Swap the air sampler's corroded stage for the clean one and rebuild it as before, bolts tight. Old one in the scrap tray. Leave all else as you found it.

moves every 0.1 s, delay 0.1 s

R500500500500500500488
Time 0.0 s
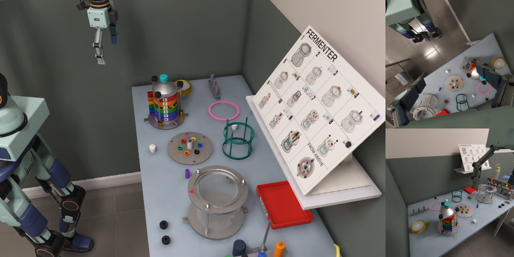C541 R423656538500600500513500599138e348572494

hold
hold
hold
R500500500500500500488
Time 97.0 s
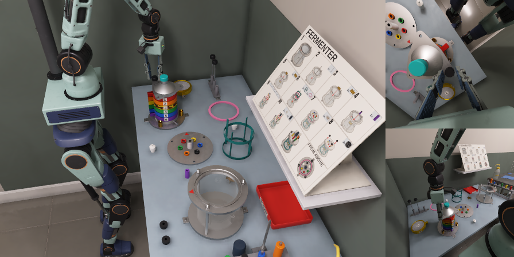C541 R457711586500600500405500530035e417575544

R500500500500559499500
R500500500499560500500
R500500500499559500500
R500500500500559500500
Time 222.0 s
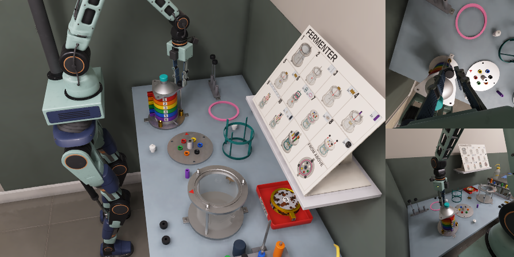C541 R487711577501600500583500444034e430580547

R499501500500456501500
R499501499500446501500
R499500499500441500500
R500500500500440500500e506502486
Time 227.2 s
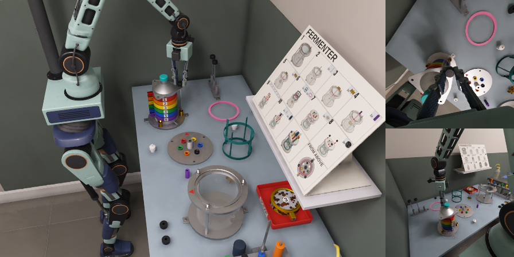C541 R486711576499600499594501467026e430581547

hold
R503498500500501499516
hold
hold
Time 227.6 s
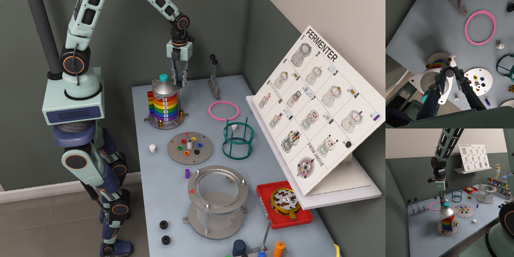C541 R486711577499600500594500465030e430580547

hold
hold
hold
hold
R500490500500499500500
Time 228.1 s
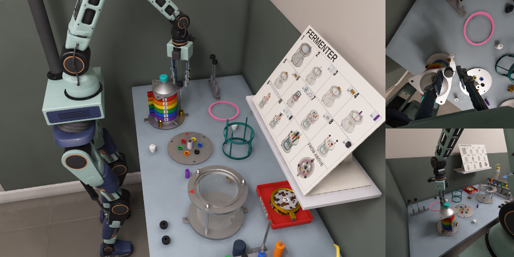C541 R487711576500600500594500465042e430580547

R501481502500496500500e491495493
R506479509500485500500
R512483517500473500500
R517490524500463501500
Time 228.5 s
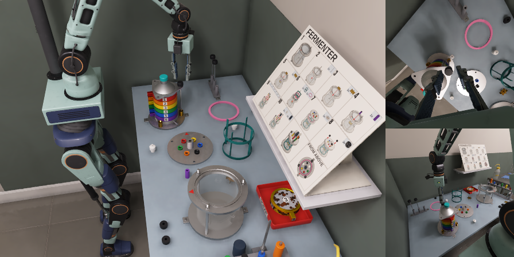C541 R489703579500600500598500480042e428579545

R520497527500458501500
R523501529500457500500
R524502530500457500503
R524503530500457500500
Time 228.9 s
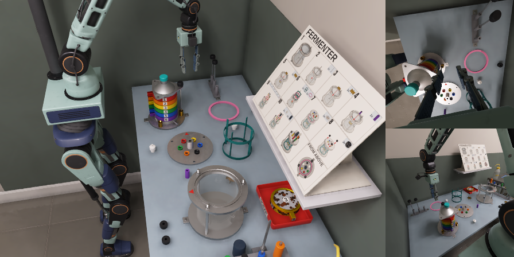C541 R498702591500600499591500541042e436584547

R525503531501456500500e530522503
R524503530501456500500e529524503
R524503530501456500500e527525506
R524503531500456500500e526527510
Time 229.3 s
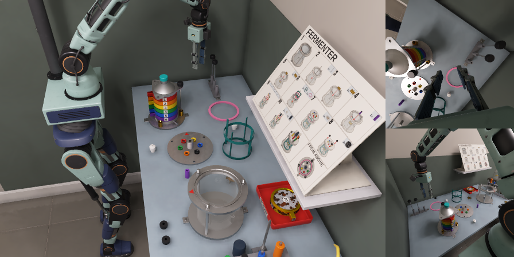C541 R508703604500600500547501588045e449593549

R524503531500457500500e525529512
R523503529501457500500e522529513
R523502529501456500500e520530515
R521502528500457499500e517531517
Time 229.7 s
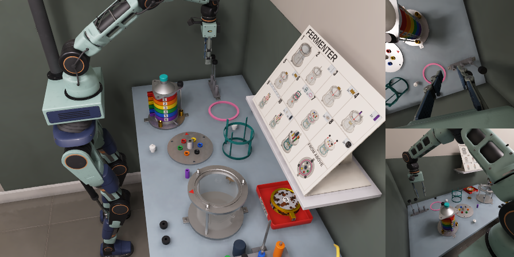C541 R518704617499600500483500599045e460606555

R519502527500457499500
R516502523500460500500
R513501520501464500500
R509501514501475500500
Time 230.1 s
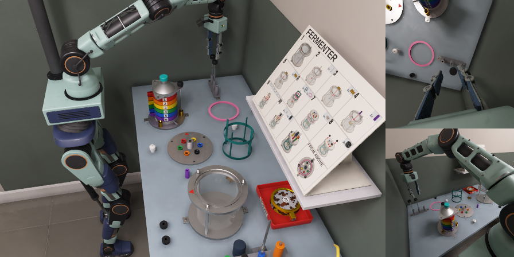C541 R526705628499600499430500571045e467620563

R505500508500484499500
R502500503500493499500
hold
hold
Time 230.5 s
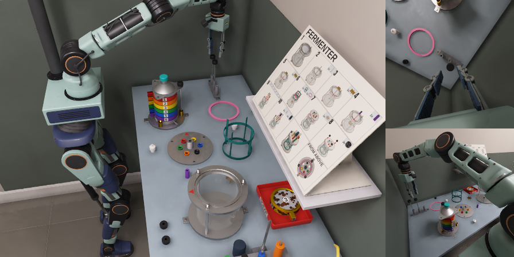C541 R528705631500600500416500555045e468625567

R500500500500500500500
hold
R499501500
R499506500
R498512500500500499495
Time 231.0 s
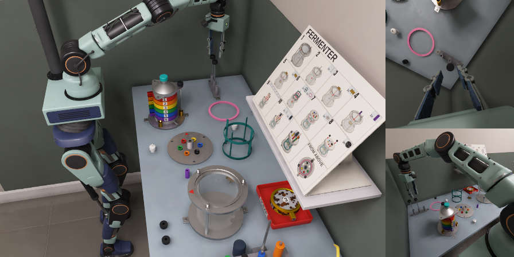C541 R528705631500600500416500555045e468625567

R498519499499500499500
R498521499499500499500
R499518500
R500513500500500499460
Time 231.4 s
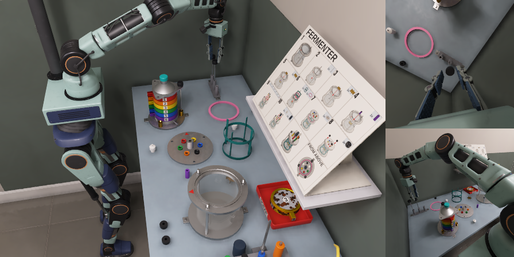C541 R527713631501600499416502555040e469626567

R500507500
hold
hold
hold
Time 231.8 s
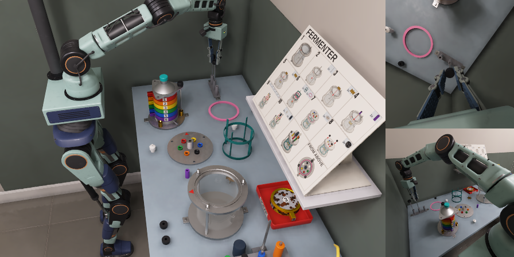C541 R527716631502600499416502555026e469627567

hold
hold
hold
R500490500
R500480500500500501500
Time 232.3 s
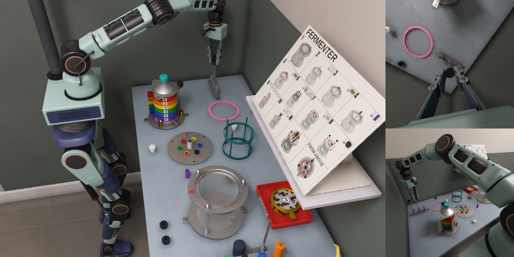C541 R527716631502600499416502555025e469626567

R501469500
R501464500501500501500e497491498
R500461499e496490498
R499462498500498500500e495489498
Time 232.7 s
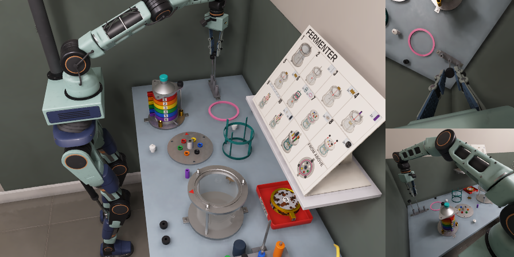C541 R527702631501600500416501555025e468623566

R490471494500489501500e494483490
R481478488500478501500e492475478
R470482480500467501500e489469466
R462482476500458501500e486466460
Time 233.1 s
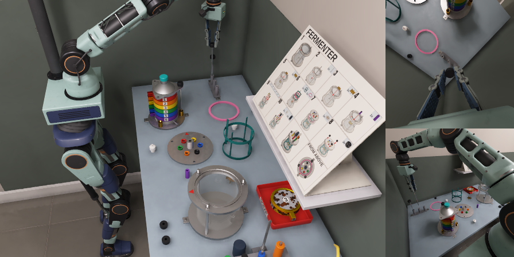C541 R521690627501600500406501534025e465615561

R458481473500453501500e483468458
R456481472499451501500e481471458
R455481472499450502500e480475460
R454481472499449502500e479479461
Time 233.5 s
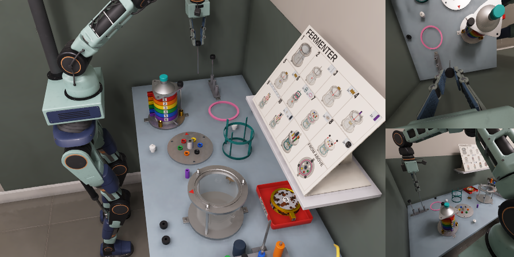C541 R503681615502600500407502464025e457600543

R455481472499450502500e479484461
R455480472499450502500e479487461
R456480472499450502500e481492461
R456481473499450502500e484498460
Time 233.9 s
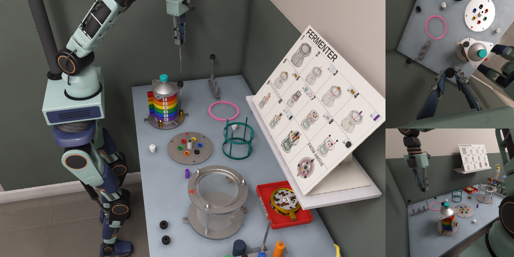C541 R484673603502600500456501410025e447592526

R456481473500450502500e489506458
R458481474500453502500e496513460
R463483477499459502500
R470487481499466502500
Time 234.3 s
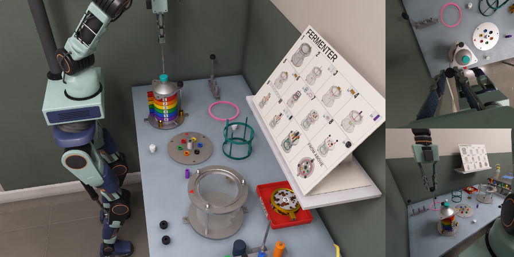C541 R465665591502600501527500404025e440593508

R480491488499476502500
R488494492500485501500
R495497497
R498499499500498501500
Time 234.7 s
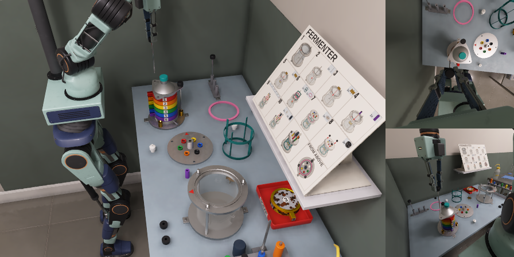C541 R457662586501600500556499417025e441598500

hold
hold
R500507501
R500515501501501500500
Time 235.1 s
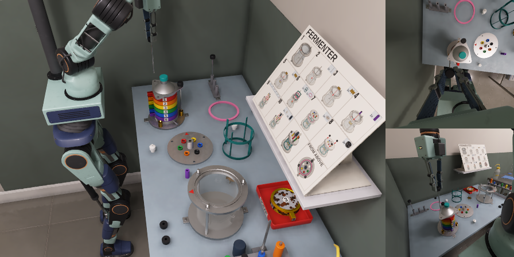C541 R457662586500600500556500417025e442599499

R500520501
R500520500501501500500
R499516500
R500512500
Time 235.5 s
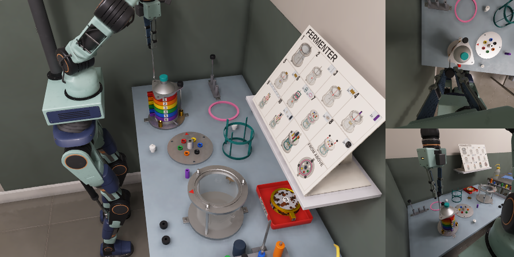C541 R457670586500600501555501417025e443600499

R501509501
R500508500
hold
hold
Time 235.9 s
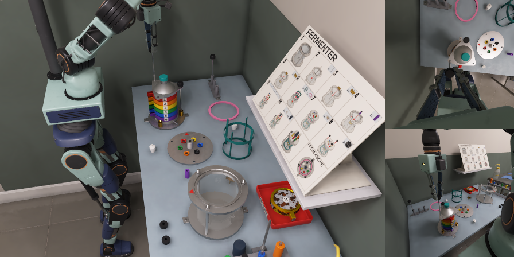C541 R457674586500600501555501417025e444601499

hold
R500511501
R500523501
R500535500
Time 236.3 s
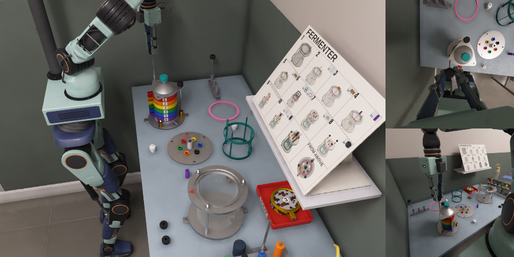C541 R457677587500600501555501417025e445601499

R500543500
R500548500
R500546500
R500538500
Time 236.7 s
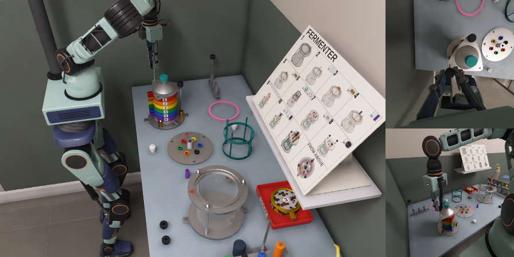C541 R457696587500600501555501417025e449605500

R500527500
R500514500
hold
hold
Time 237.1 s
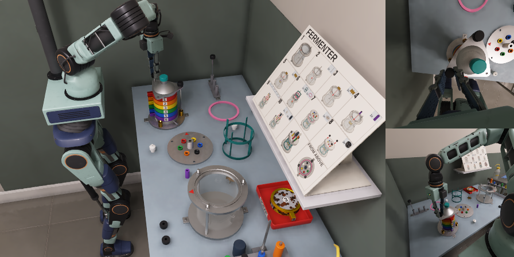C541 R457706587500600501555501417025e453607503

hold
R501504500500499500500
R501508500
R500509500
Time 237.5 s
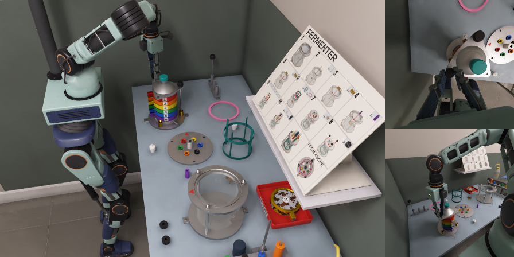C541 R457707587500600501556501417025e453608503

R500508500
hold
R500502501
hold
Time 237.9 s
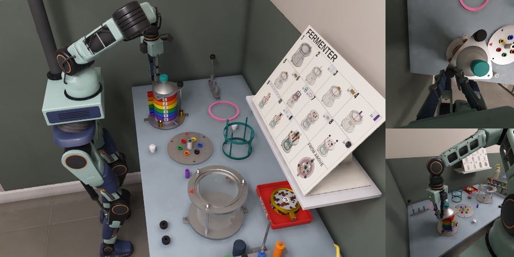C541 R457710587500600501556501417025e454608503

hold
R500502501499521500500
R500502501499542500500
R500502501500554500500e485476514
R500501501500558500500
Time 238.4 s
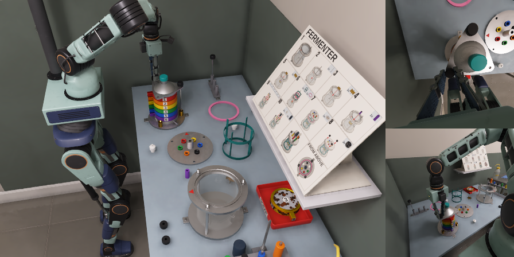C541 R457710586500600501528501404025e452604506

R500501501499559500500
R500501501499560500500
R500501502499560499500
R501500502499560499500e477477526
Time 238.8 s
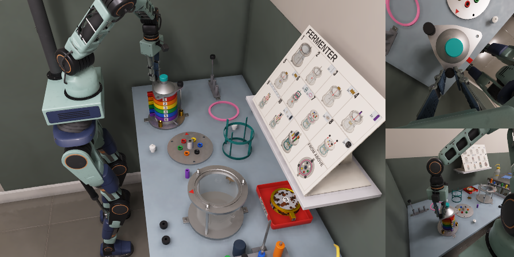C541 R457710586500600501445501416025e443592513

R501500502500561500500
R501500502500561500500
R501499503500561499500
R502499503500560499500
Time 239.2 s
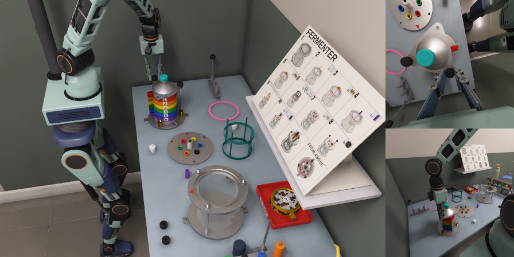C541 R457710586500600500400500491025e432583524

R502499503500560499500e483489522
R503498503500560499500
R503498503500560499500
R503497503500560499500
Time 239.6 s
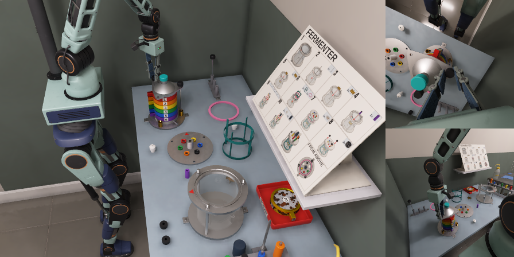C541 R456710586499600500430500572025e425578533

R504497502500561499500
R504497502499560499500
R504496502499560499500e491497510
R504496502499560499500e491497508
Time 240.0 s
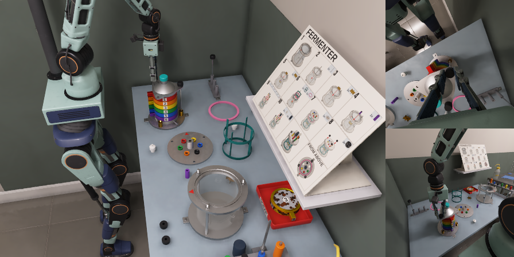C541 R456710586498600500513500599025e420576540

R504496501499560499500e491497508
R503495501499560499500e491497508
R503495501499560499500e491497507
R503494501499560499500
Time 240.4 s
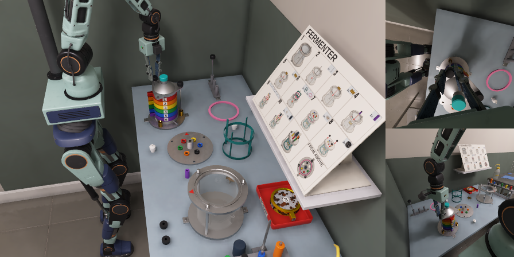C541 R456710587499600501585501553025e417575543

R503494501499557500500
R503493500499550500500
R502493500500530500500
R502493500500511499500
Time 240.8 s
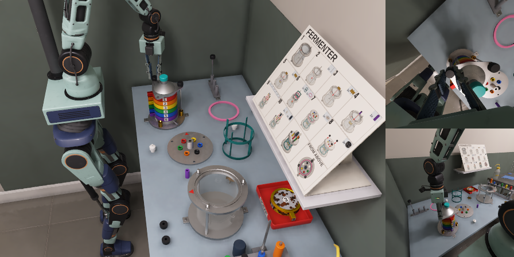C541 R457710587499600501597501474025e415574546

hold
hold
R502493501500499500510
R502493501500494500500
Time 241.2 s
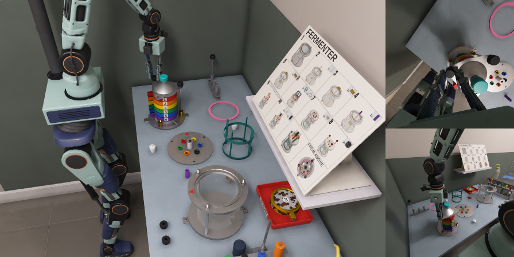C541 R457710587499600501594501465025e415574546

R502494500500476499500
R499500499500457499500
R499501500500445500500
R500501500500442500500e506502493
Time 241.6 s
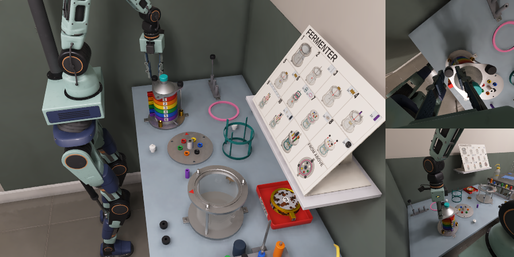C541 R457709587500600501600500499035e414574545

R500501500500441500500
R499501499500441500500
R500500500500441500500
R500501500500441500500e508502490
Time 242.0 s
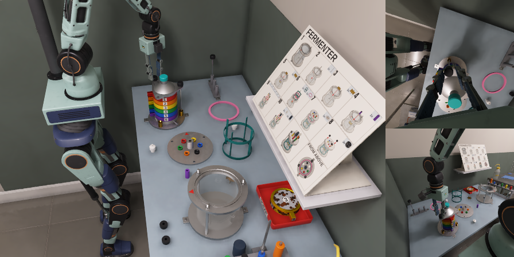C541 R457709587500600500564500576035e416575543

R500501500500440500500
R500501499500440500500
R500500500500441500500e512504486
R500500500500441501500
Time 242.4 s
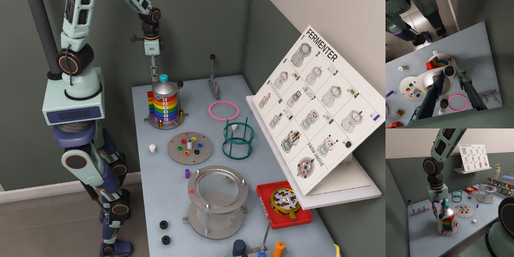C541 R457709587500600500480500598035e419576538

R500501500500441501500
R500501500501441500500
R499501500501441500500e518511478
R500501499500440500500
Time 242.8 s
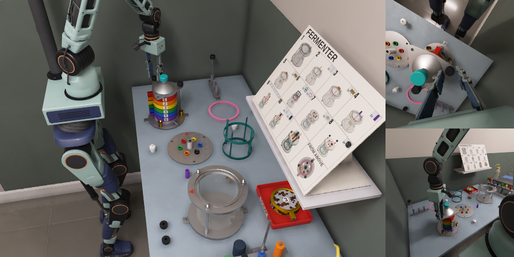C541 R457709587500600501412500547035e426578531

R500501500500441500500
R500501500500442500500e524518475
R500501500500441500500
R500501499500440500500
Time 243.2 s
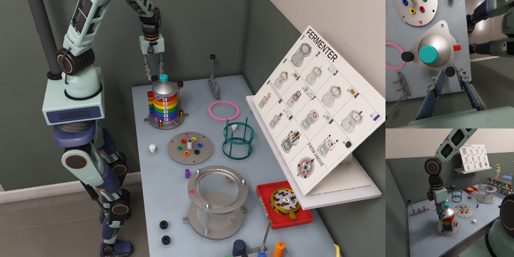C541 R457710587500600500408500460035e435585521

R500501500500441500500
R499501500500442500500e524527479
R500501500500444500500
R500501500500450501465
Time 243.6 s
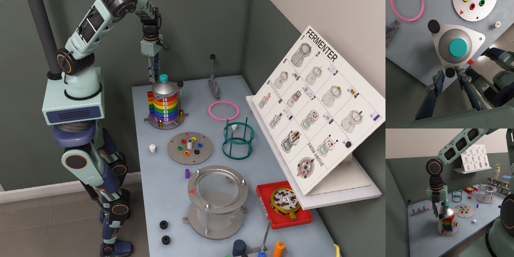C541 R457710587500600500474501403035e446596511

R500500500500467500500
R500500500500490500500
R499500500500520500500
R499500500500545500500e485480512
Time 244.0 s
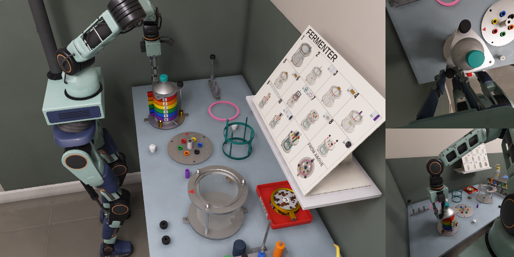C541 R457710586500600501522500402026e451602507

R499500500499557500500
R499500500500559500500
R499500501500560500500
R500500501499560500500
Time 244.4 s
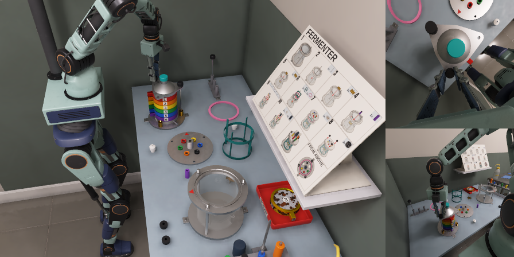C541 R457710586500600501449501414025e443592513

R500500502499559500500e477479525
R500500502499559500500
R501499502500559500500
R502499502500559499500e481486523
